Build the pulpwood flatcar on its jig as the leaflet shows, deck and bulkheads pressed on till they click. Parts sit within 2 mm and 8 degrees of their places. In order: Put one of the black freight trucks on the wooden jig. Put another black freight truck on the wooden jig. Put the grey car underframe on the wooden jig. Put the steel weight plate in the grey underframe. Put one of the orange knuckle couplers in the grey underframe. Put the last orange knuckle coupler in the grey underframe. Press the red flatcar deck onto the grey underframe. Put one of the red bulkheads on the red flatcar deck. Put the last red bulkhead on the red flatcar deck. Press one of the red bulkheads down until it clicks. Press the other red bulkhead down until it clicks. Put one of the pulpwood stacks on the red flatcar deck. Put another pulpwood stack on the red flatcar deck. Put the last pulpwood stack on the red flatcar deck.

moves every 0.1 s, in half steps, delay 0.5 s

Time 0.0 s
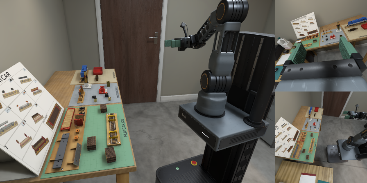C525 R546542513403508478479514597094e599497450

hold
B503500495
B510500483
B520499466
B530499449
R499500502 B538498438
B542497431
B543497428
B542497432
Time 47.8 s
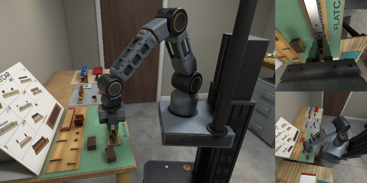C525 R479606389500600500598500518013e533507430

R499502502
R499504502
R499506502500500500510
hold
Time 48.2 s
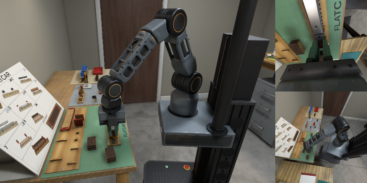C525 R478608389500600500598500518013e532507430

R500502500
hold
hold
hold
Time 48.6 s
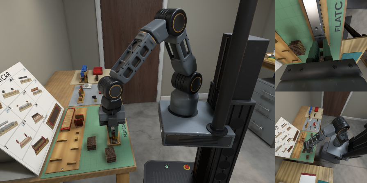C525 R478609390500600500598500518013e532507430

hold
hold
R494480503
R486460508503502499521
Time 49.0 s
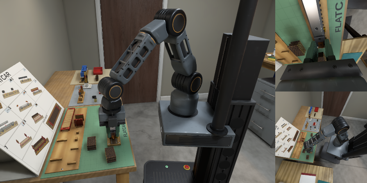C525 R478610390500600500598500518023e532507429

R476458518504514498500
R467470525508530493500
R464482526515552490500
R468490523520570486500
R469494526522580485500
R465496528522582485500
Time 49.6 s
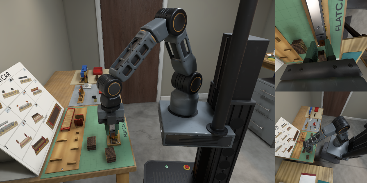C525 R476604391500600501599500517023e533506431

R459498532522582485500
R453500533523582484500
R450500534523582484500
R451500532522582485500
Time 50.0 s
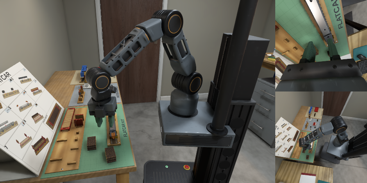C525 R470601395508599508598493483041e528509430

R452498530519582483500
R452498530514582480500
R451500529503582479500
R450500527491582479500
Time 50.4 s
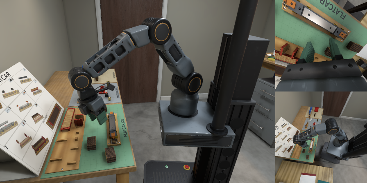C525 R462600402526595514571491430044e517517429

R449498524485582478500
R446498522485582478500
R446498522485582478500
R447498520484582479500
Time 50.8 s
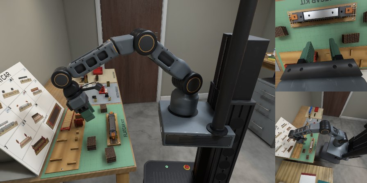C525 R452600408545589505518497402044e504527432

R452498519484582479500
R457502514485580478500
R463502511486574480500
R468506511487566483500
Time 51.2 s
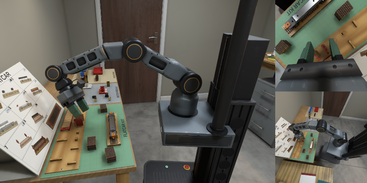C525 R441600413551580469458492409044e496537442

R465516517493544489500
R462528522497522494500
R469538517498508499500
R485536510
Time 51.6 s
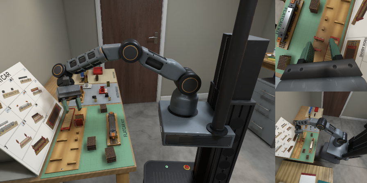C525 R431599417534567435414494449044e494539451

R496522502
hold
hold
hold
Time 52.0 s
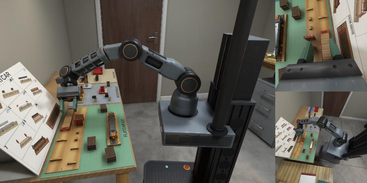C525 R422604421515560422402501482044e492542456

R500506500506500501500
R500512500511500502500
R501516498
R501518498
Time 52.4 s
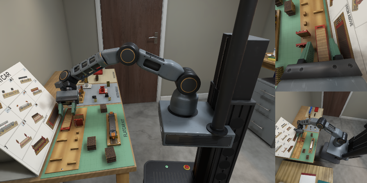C525 R421608422514560422402500482044e491544457

R500516500
R500510500502500501500
hold
hold
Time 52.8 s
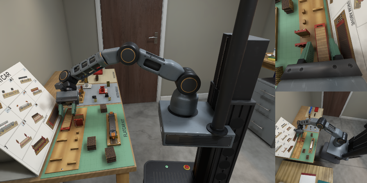C525 R421609422514564424402500482044e491543456

hold
R500500500500500500481
hold
hold
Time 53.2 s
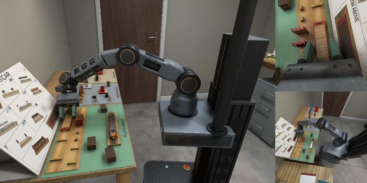C525 R421612421514565425402500482044e491544456

hold
hold
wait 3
R500480500
R504456498
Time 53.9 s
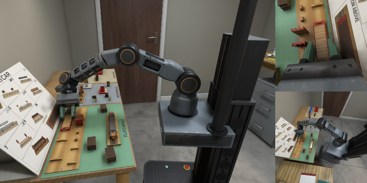C525 R421612421514565425402500482036e491544456

R519430495
R538420490
R563424483
R583444476
R597466473
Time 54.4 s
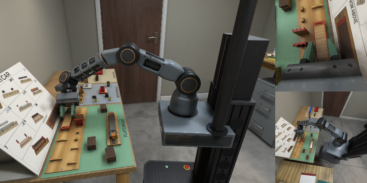C525 R421609421514565425402500482035e491544456

R604482472
R605494471
R605502471
R604512472
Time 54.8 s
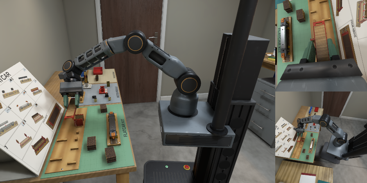C525 R431594419513565425402500482035e499530455

R601522473
R586538478
R566550483
R538550490
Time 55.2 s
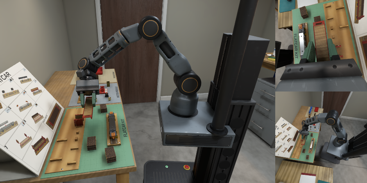C525 R455591412513565425402500482035e518511451

R516538496
R504520500
R500508500
R500500500
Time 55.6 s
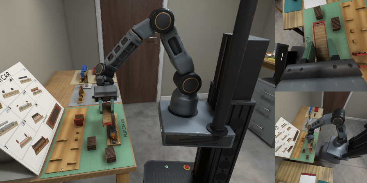C525 R472597408514565425402500482035e526507450

hold
hold
hold
R500506500
